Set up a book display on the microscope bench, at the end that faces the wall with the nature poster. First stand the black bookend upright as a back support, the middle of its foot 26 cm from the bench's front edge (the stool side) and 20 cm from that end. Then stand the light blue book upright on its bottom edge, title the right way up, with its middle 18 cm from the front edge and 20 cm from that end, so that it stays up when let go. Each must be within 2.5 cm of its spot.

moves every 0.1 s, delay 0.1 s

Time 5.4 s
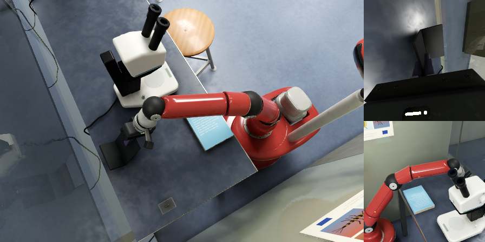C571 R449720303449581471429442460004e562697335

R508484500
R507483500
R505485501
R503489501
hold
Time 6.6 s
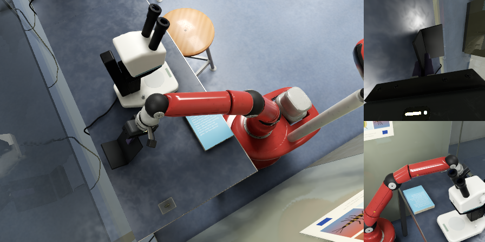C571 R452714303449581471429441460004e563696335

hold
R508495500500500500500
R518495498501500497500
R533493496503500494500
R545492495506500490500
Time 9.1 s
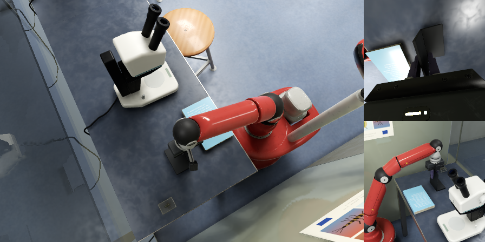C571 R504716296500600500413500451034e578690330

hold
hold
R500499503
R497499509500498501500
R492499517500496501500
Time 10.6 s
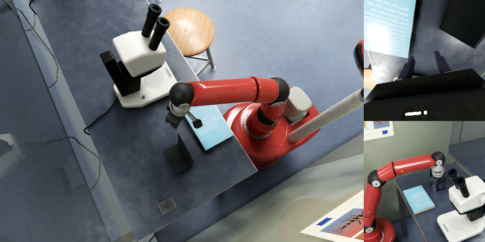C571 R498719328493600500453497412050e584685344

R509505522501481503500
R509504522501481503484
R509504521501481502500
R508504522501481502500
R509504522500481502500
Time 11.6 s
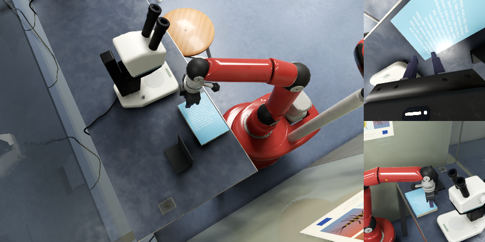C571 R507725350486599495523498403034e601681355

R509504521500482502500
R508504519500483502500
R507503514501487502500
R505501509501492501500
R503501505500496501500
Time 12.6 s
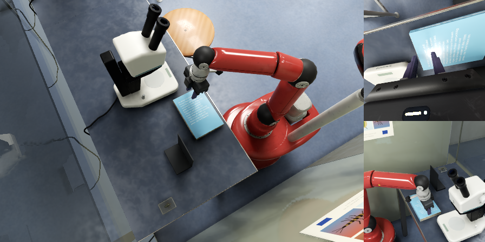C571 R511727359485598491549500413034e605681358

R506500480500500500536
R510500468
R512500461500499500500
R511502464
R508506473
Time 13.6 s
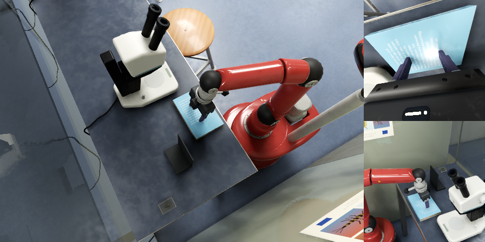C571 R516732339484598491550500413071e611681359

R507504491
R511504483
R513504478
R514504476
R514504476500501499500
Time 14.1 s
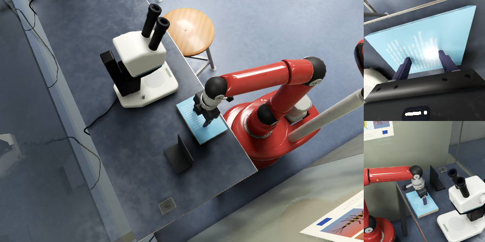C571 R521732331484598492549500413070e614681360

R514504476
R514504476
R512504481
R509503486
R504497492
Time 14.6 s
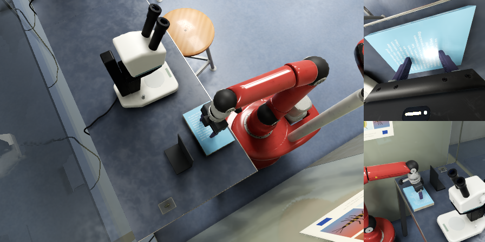C571 R528732321485598492549500413070e616681360

R501491498500500500464
R495485511499500500500
R489485524
R483491536
R479497545
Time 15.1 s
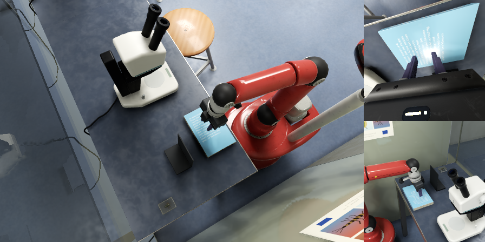C571 R524726329485598491549500413034e615681360

R477500550
R478501548
R482501539
R487500528
R494500515
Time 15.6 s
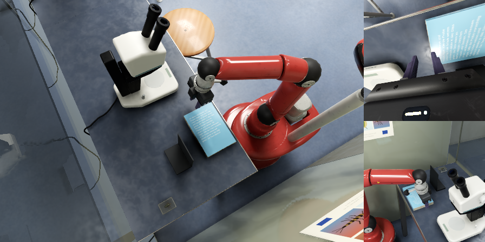C571 R513727350485598491549499413034e608681358

hold
hold
hold
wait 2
R500500500
hold
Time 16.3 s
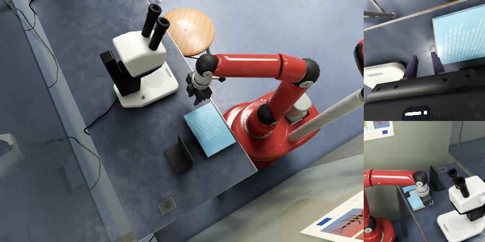C571 R513727351485598491549500413034e608681358

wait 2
R501505501
R501511502
R502516501
R502517499
R505512494
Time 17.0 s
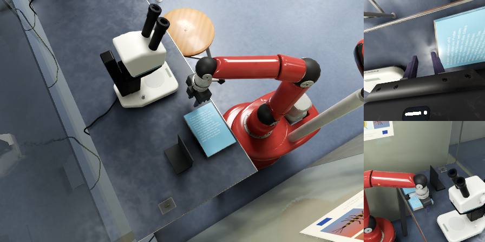C571 R513733351485598491549500413034e609681358

R508505489
R512500480
R516499472
R519499467
R520499465e511501508
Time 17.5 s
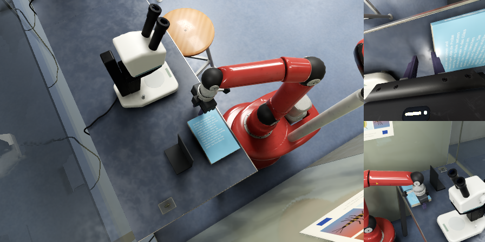C571 R520734340485598491549500413034e615681360

R520499464
R520499465
R517499470
R514499476
R510498482
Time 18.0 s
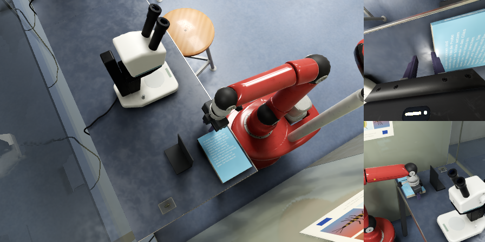C571 R529734323485598492549500413034e618681362

R507498488
R505498492
R504499494
hold
R504499496
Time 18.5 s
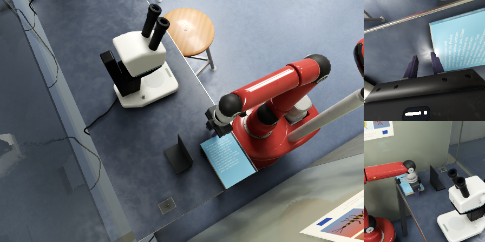C571 R531734319484598492548501412033e618681362

hold
hold
R504493496495499499500
R505486494491499499500
R506477492486499499500
R507472490482500499500
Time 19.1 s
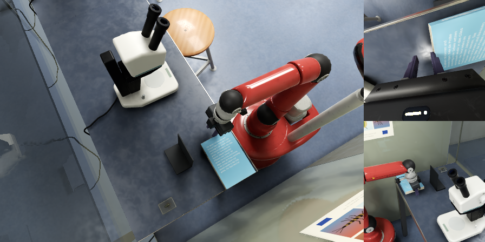C571 R532728318485597482548492413032e620682364

R508470488480500498500
R509471486480500498500
R511473484480501498500
R512474482480502498500
R513475479481503498500
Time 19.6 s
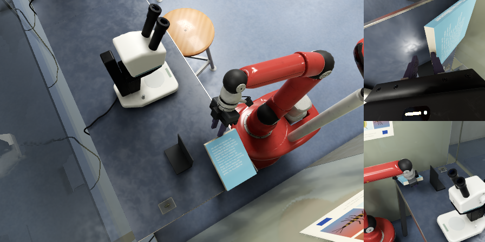C571 R535713312486586450544461419033e624683368

R514477478481503498500
R515480475481503498500
R516483474482503497500
R517484472482503497500
R517485471483504497500
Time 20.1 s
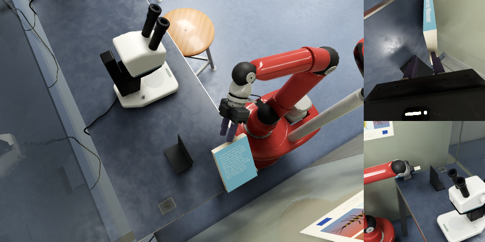C571 R542701301483564425536433435034e631685374

R517487471484504497500
R517490471484504497500
R515494475487504497500
R511498482492502497500
R506500489497501498500
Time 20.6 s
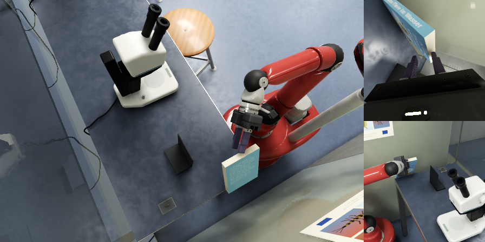C571 R549694290478543412527416452035e637688379

R502500493500500499500
R500499497
R499498498502499501507
R500498496505501504500
R503500493509502507500
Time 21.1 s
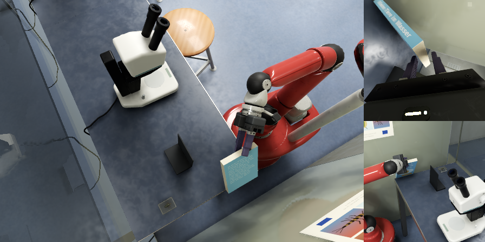C571 R550693287477544413528418450042e638688378

R505501490512503509500
R506502489514503511500
R507504490515503512500
R507505492515502512500
R507507493515502511500
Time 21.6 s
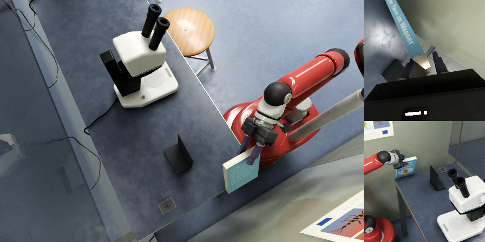C571 R554694282463559428540440430042e642688373

R507508493515502511500
R507508494515501511500
R507508494515501511500
R505507495512501509500
R504505497509501506500
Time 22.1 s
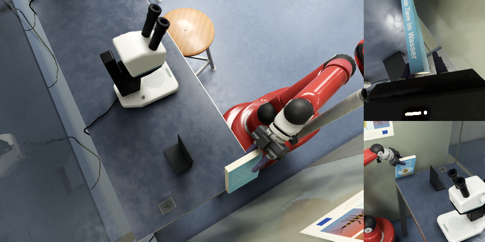C571 R558699278448566446547469417042e647689367

hold
R500500500501500501500
hold
R499500500500500500460
R499500501500500500460
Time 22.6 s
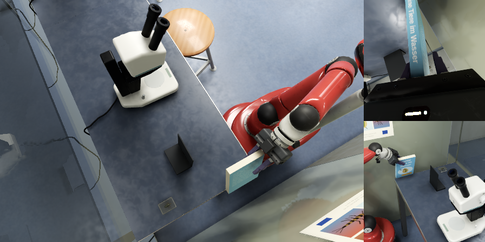C571 R558699278446567449547474416038e647689366

R499500500500500500462
hold
hold
hold
R499498502
R497494504
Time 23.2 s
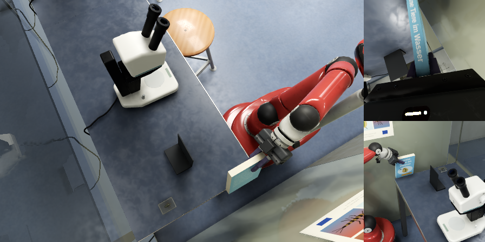C571 R558699278446567449547474416022e648689366

R496490506
R496488507
R497490506
hold
hold
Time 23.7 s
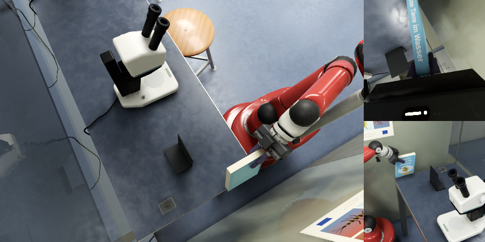C571 R557695280446567449547474416022e646688366

R500499501
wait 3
R499498501
hold
R499499502
hold
hold
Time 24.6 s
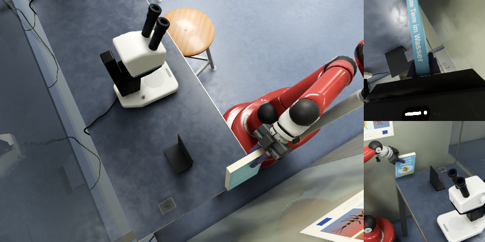C571 R556695281446567449547474416022e646689366

R496498500499503500500
R491498500500506500500
R485498500502510500500
R481497500502515500500
R478497499502517499500
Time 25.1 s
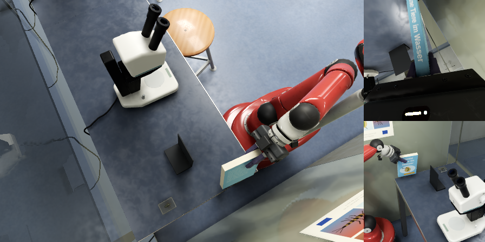C571 R551695280440569460534476409022e645687360

R477497499502518499500
R477497500503518499500
R478497500503518499500
R481497502503518499500
R485498504503518500500
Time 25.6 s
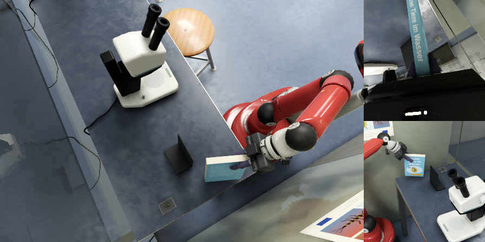C571 R539694280432572486501482402022e634684347

R491498507502518500500
R496498509502518500500
R498499510503519499500
R499499510503519499500e483499485
R498499511503518499500e486500484
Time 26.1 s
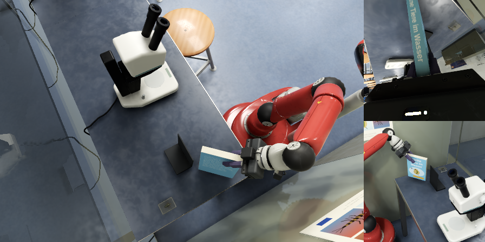C571 R536694284433573514467488407022e625683340

R499499511503518500500
R498499511503518500500
R496498511503518499500
R488499513503518499500
R480501515503518500500
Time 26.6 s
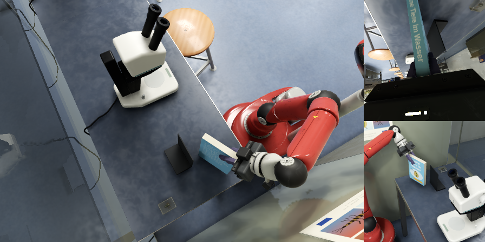C571 R534694290444573540437494422022e621686325

R473501516504518500500
R470501516504518500500
R469503516503517500500
R473504515503515500500
R482505511502511500500
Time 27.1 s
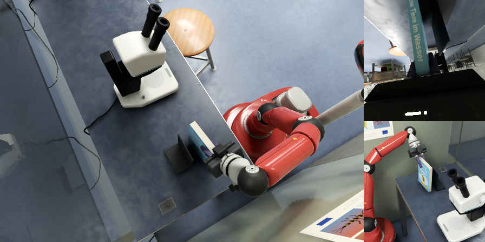C571 R519696297461570559416499446022e606694306

R490506506502506500500
R497505503
R500503502
hold
hold
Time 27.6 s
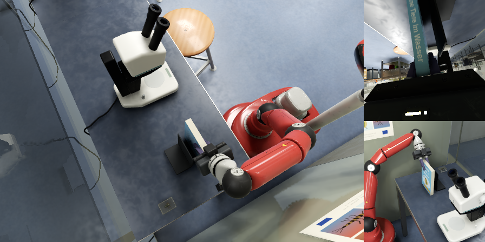C571 R516698298464569563413500450022e603696304

R500500501
hold
R500501501500501500522
hold
hold
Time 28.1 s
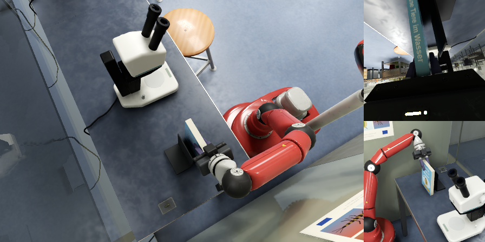C571 R516699298465569563413500451040e603697303

hold
R501499501
R503498497499498500500
R506497491499496500500
R511495483500494500500
R514494476500492500500e507500499
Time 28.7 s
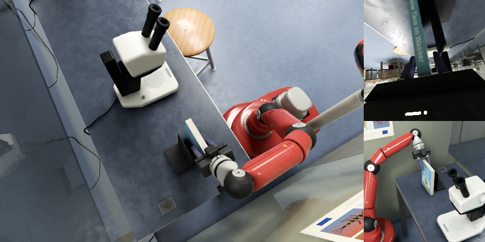C571 R518698295462570561415500448044e605697303

R517492475500489500500e510498503
R517491481500487500500
R518490488500485500500
R518489494500484500500
R517489497500484500500
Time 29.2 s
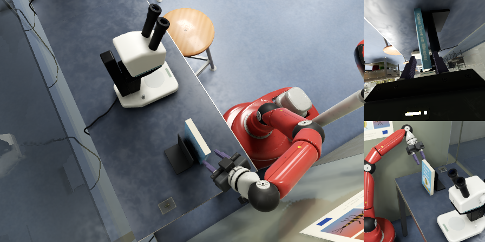C571 R527694285449569551429500430044e614693309

R515490499500485500500
R511492500499488499500
R508495500499492499500
R504498500500496500500
hold
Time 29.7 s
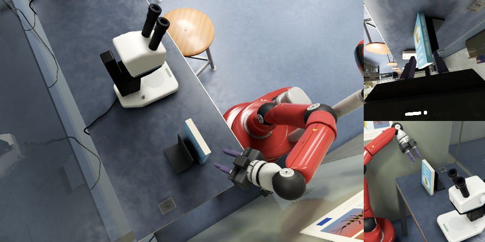C571 R533690284440570539446500416044e620688320

hold
R500499502
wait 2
R501499502
hold
R501499502
